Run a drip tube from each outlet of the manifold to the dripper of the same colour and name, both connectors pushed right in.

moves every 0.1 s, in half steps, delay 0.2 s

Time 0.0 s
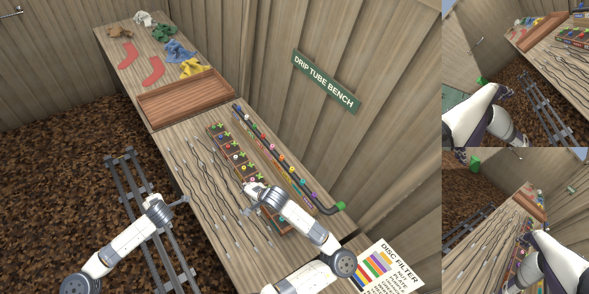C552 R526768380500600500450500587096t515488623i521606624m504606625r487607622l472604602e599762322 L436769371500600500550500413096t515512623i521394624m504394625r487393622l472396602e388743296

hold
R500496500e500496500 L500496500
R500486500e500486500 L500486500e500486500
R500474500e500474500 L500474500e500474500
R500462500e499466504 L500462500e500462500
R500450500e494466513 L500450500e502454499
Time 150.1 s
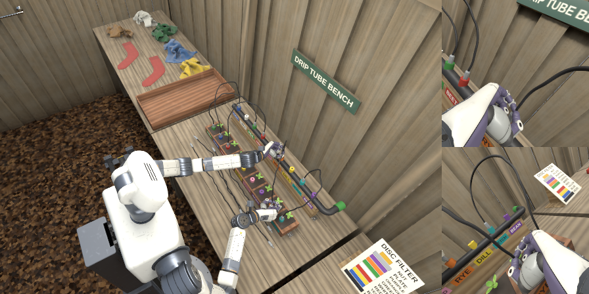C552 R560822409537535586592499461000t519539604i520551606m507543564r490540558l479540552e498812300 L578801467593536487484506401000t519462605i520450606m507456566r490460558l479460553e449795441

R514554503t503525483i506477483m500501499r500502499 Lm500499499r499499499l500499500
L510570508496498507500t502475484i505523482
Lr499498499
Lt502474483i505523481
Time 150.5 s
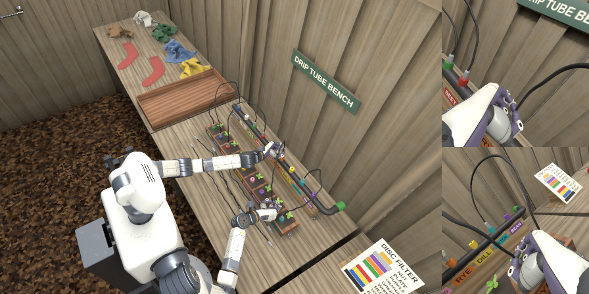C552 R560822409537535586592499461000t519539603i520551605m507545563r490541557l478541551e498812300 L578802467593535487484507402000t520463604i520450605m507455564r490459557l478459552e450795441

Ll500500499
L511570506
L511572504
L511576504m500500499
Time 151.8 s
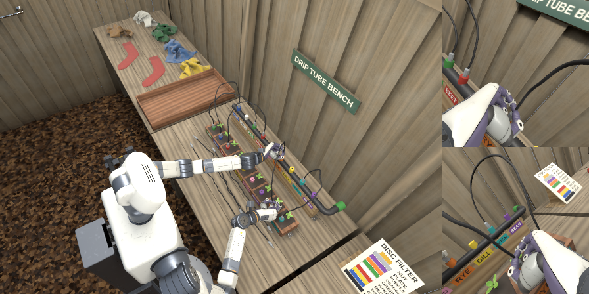C552 R560822409537536586592500461000t519539604i520551605m507545562r490543556l478541551e498812300 L578803466592536487484506402000t520462604i520450606m507455563r490457556l478458551e450796440

R490496485t499488504i498515502m500499508r500499505l500499504 L476488498t497510503i497484502l500501506e473500515
R480492473500500500500t498488504i498513502 L450486495t498511503i498488502m500501504r500501503
R471488461497500501500t499496500i499504501m500500502r500500502l500500502 L424484488501500503500t499504501i499496501m499500502r500500502l500500502
R464484453492500502500t500501499i500499500m500500502r500500502 L407478483501500507500t500500499i500501500l501500501e418508528
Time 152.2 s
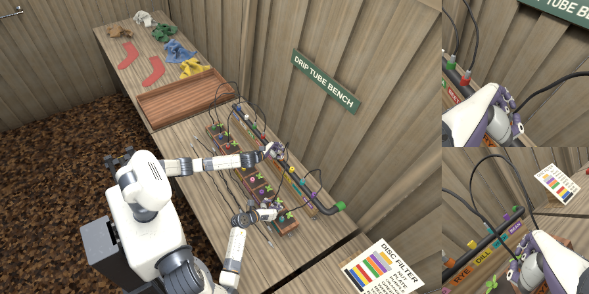C552 R559821408537538585592500460007t518531607i518563607m506544571r490541562l478540556e498813298 L577801466592538488485505401006t518469606i518437607m507457573r490459564l479461557e447796442

R460480444479500509500l501500502 L394474476502500513500r500500501e412498536
R457474442464500515500r500500502 L388474470503500515500e409492537
R457474442456498517500 L388476470502500517500e413486534
R462480445451494514500l500500501 L387478472503500520500e417480534
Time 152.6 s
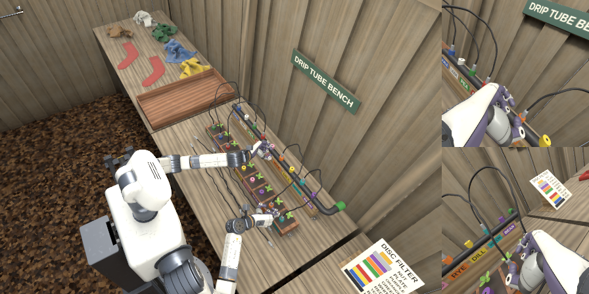C552 R552818398535545582592500460012t518528607i517566608m506544574r490541564l478540558e496813289 L558797463590542488485505401012t517472606i517434608m506457574r490459566l479461559e431798448

R471492454450488509500r500499501 L386486471504500523500e419476531
R482504463451480502500l500499501 L386498471503500527500e425472529
R490514469453476499500 L386514474504500534500e428468527
R493518471454474497500 L391528479506500540500e436464524
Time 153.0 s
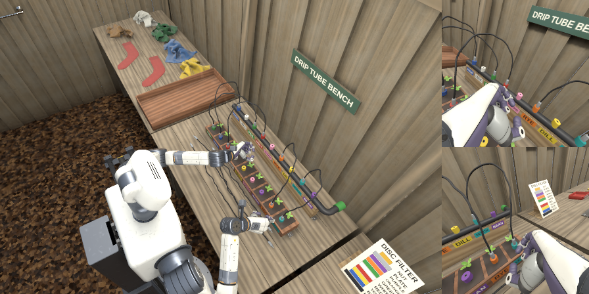C552 R544814386527572564593496465011t518529607i517566608m507544574r490541566l478540559e499811287 L535793457583554490485505401011t517472606i517434608m506457574r490460566l479461559e414794455

R494518474455474495500 L394540485508502543500e441460524
R493518476455474495500 L396546493513504546500e444454526
R493520476455474495500 L407550515521516548500e443438533
R493522476455474495500 L421552536527528551500e442422539
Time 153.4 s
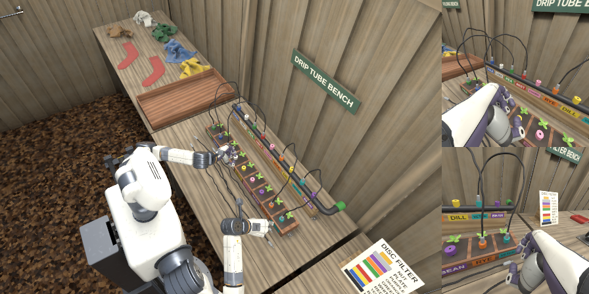C552 R542818379519589541598485485011t518529607i517566608m507544574r490540566l478539560e507807284 L511798453567574493484505401011t517472606i517434608m506457574r490460566l479461559e400787460

R493522476455474495500 L434552553531534551500e448414540
R493520476455474495500 L439552560534538551500
R493520476455474495500 L444552560533540548500
R491522475455474495500 L445552559533540548500
